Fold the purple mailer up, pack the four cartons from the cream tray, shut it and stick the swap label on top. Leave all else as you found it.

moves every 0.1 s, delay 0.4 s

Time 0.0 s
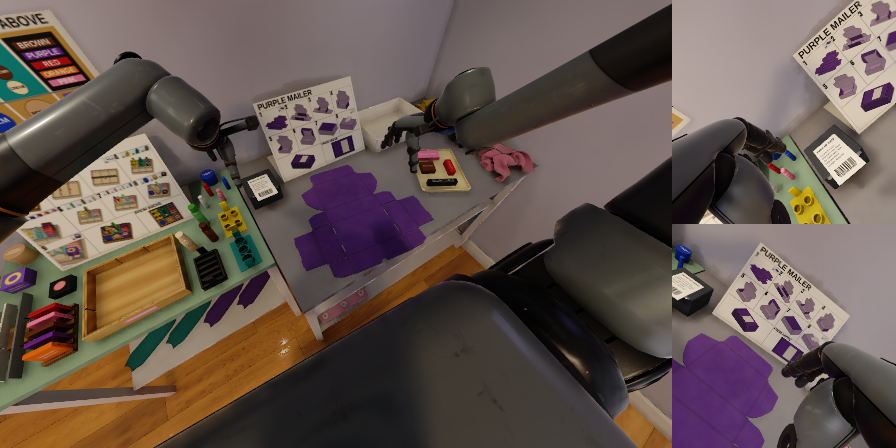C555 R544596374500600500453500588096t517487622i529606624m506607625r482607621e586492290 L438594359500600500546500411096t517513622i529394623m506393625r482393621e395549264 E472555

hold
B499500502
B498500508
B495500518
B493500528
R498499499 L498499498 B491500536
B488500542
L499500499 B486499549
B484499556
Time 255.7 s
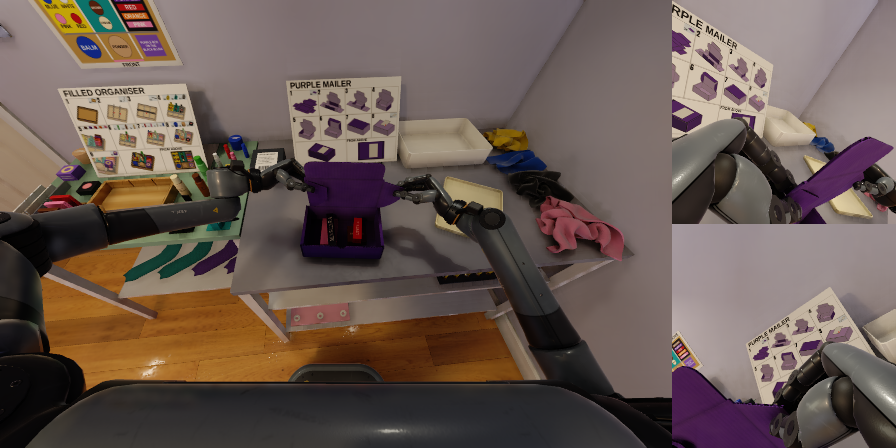C552 R545604360404523517512478597000t517539623i524552624m506552624r487552621e604606241 L487602365590531469465508407001t516470623i523453624m506452624r487453620e392560286 E500553

Re517478507
R501501499499505501500
R500502496499513502500
R498502492500517503500
R498503491500518504500e522457510
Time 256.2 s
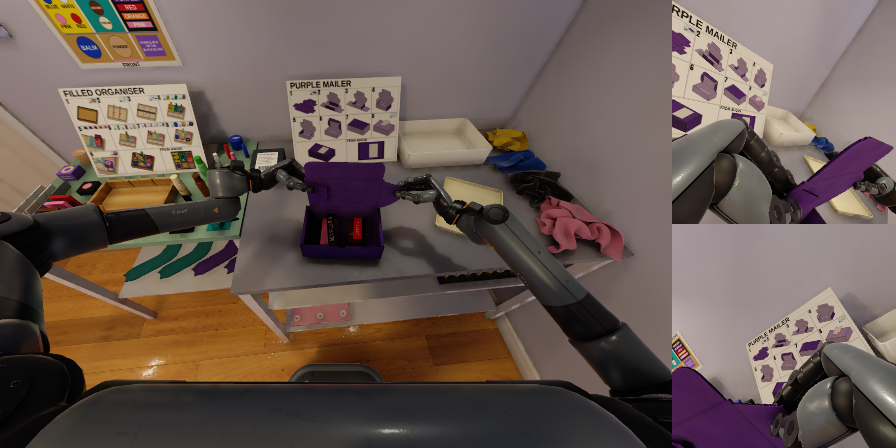C552 R545604361404523517512478597000t517539623i524552624m506552624r487552621e616594245 L487602365590531469465508407001t516470623i523453624m506452624r487453620e392560286 E500553

R497503492499519504500e512472510
R496503493499519504500e504489506
R495503492499518504500
R494503492499518504500
R492503492500518504500e487529494
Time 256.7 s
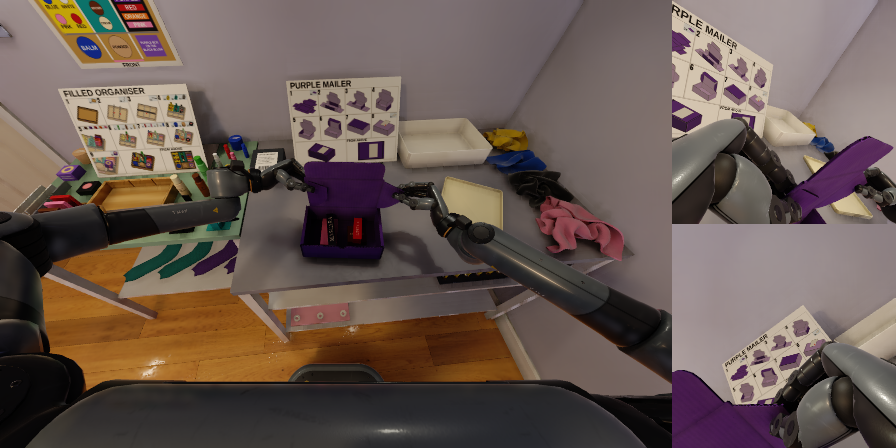C552 R544604358412517545541480589000t516539623i524552624m506552624r487552621e625576246 L487602365590531469465508407001t516469623i523453624m506452624r487453620e392560286 E500553

R490504492500518504500
R488504492500518504500
R485503492500517504500
R481503493499516505500
R479503495500515504500
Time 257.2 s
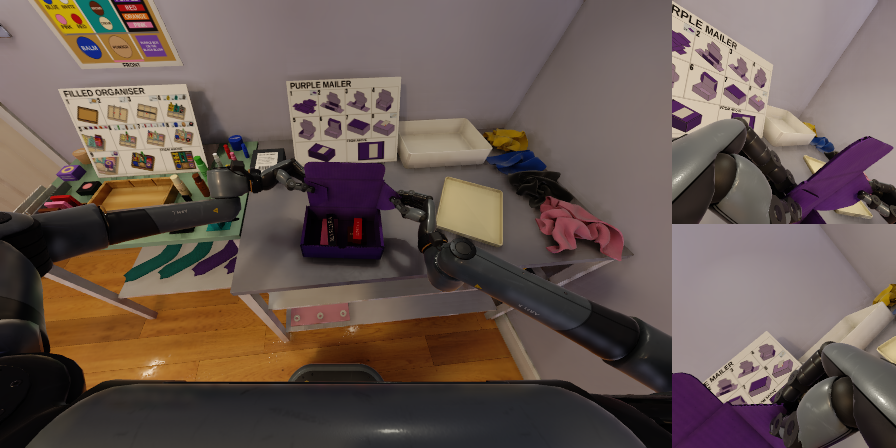C552 R542605354432511572571484569000t517539623i524552624m506552624r487553621e621586245 L487603365590532469465508407001t516470623i523453624m506452624r487453620e392560286 E500553

R478502497500515504500
R478501499500516504500
R479501501500515504500
R480500503500514504500 L501503500
R481500505500513504500 L502503499
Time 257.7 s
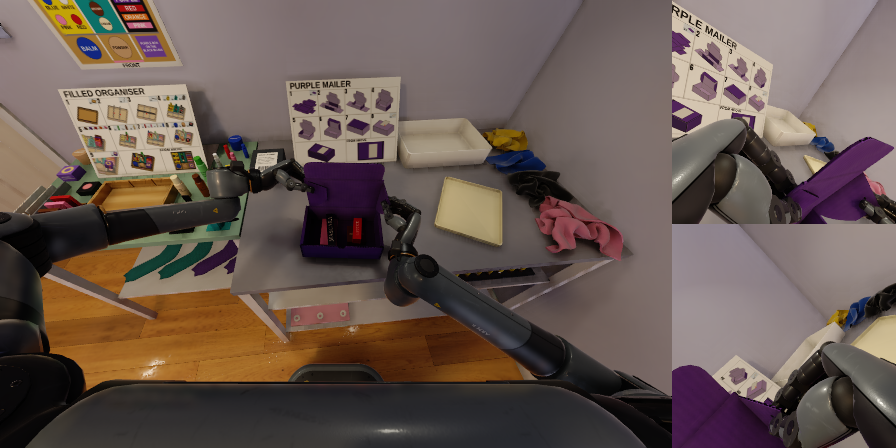C552 R536606350458507591590490542000t517539623i524553625m506552624r487550620e604605245 L486603365590532469465508407001t516470623i523453624m506452624r487453620e392560286 E500553

R483500505500513503500t506537479i498476487m500488494r500497499 L504503499
R486500504500508502500
R489500503500502502500
R492500503500498501500 L506503498499501500500
hold
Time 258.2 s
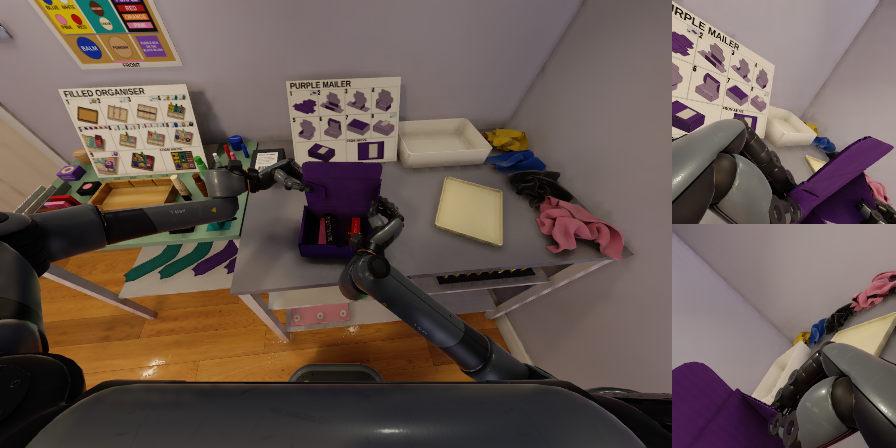C552 R531606351488505599599496512000t517539623i524554625m506553624r487550620e582617249 L485603365590532469465508406001t516470623i523453624m506452624r487453620e392560286 E500553

hold
R497500502500492500500e515496499
R504500501499484498500
R509500500499479497500
R511500500499479497500
R511500501499480497500
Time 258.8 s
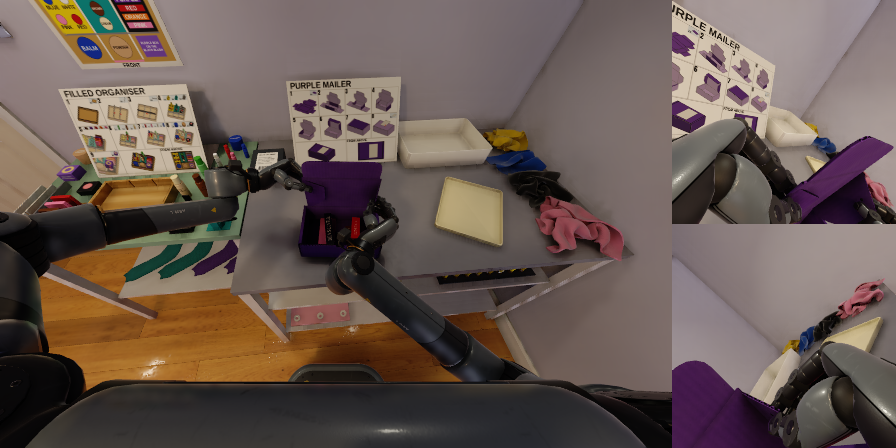C552 R530606351492505600600497508000t518539623i524554625m506554624r487550620e581618250 L485602365590532470466508406001t516470623i523453624m506452624r487453620e392560286 E500553

R511499503500481497500
R512499504500482498500
R514499504500483498500
R511500503500488498500
hold
